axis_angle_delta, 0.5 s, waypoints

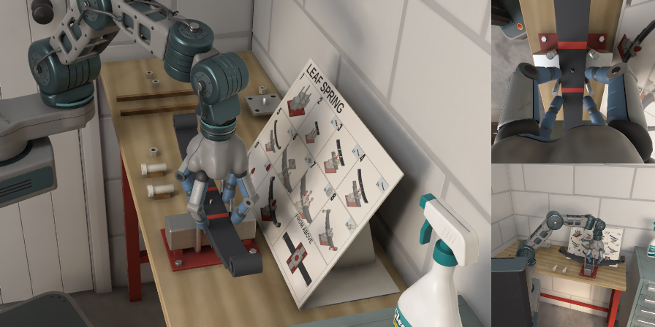R 289 -482 113, 1 1 -100, 41 -91 -1, 64, tips 0 -41 157, 42 0 157, 0 42 157, -42 0 157. Base. Camera -318 -1331 913, 51 65 -56, 80 -59 5

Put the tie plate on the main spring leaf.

position: 0.0 0.1 3.5; rotation: -0.48 0.88 0.04 0.5; gripper: 5.7; thumb: 0.0 0.6 0.0; index: -0.6 0.0 0.0; middle: 0.0 -0.6 0.0; ring: 0.6 0.0 0.0
base: 0.0 0.0 0.0
